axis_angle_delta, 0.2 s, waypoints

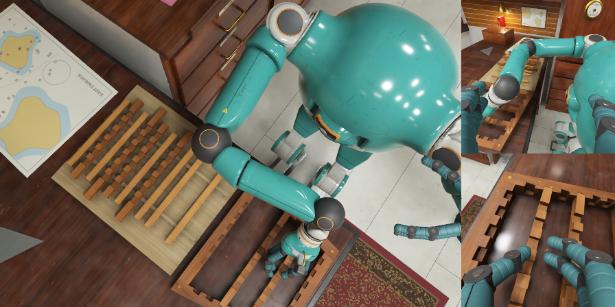R 519 115 838, 62 4 -78, 33 -92 21, 17, tips 0 -18 145, 12 19 147, -12 14 148. L 267 204 1128, 19 -91 -38, -98 -21 3, 126, tips 0 75 145, 12 -74 147, -12 -74 147. Base. Camera 601 21 1836, -23 -19 -95, -64 77 0

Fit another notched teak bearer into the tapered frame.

right position: 0.1 -4.1 1.5; rotation: 0.99 0.11 -0.10 0.9; gripper: 1.9; thumb: 0.0 0.0 0.0; index: 0.0 -0.1 0.0; middle: 0.0 0.4 0.0
left position: 0.0 0.0 0.0
base: 0.0 0.0 0.0
